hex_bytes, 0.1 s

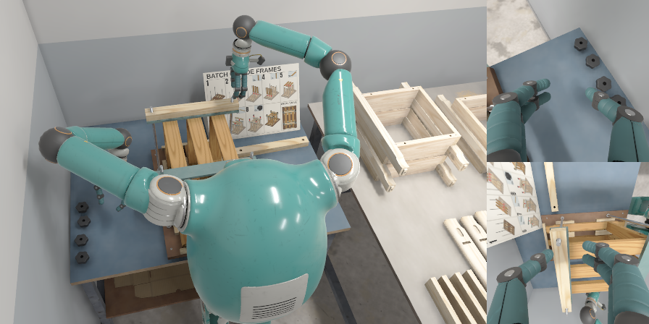R 36 944 1131, -6 100 -5, 25 -3 -97, 44, tips 0 -31 146, 12 30 147, -12 30 147. L -376 1229 834, -16 83 -54, -96 0 29, 53, tips 0 36 145, 12 -35 146, -12 -34 147. Base. Camera 1360, 5 76 65, 100 -7 0

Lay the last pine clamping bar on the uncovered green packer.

8C27EF8A882181B80EA6D800800800800800800800800800800800800800800800933800800800800800800800800800800800800
